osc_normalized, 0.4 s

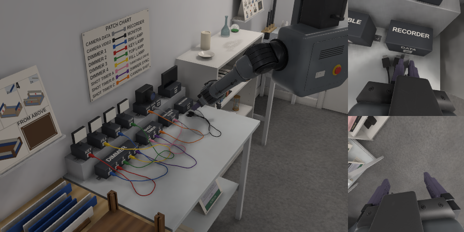R 448 -489 176, 0 0 -100, 0 -100 0, 94. L 647 174 37, 57 34 -75, 50 -86 0, 16. Base. Camera -1008 1194 1126, 76 -40 -51, -47 -88 0

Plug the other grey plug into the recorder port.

[0.000, 0.000, 0.000, 0.000, 0.000, 0.000, -1.00, 0.035, 0.019, 0.000, 0.000, 0.000, -0.007, 1.00, 0.000, 0.000, 0.000]
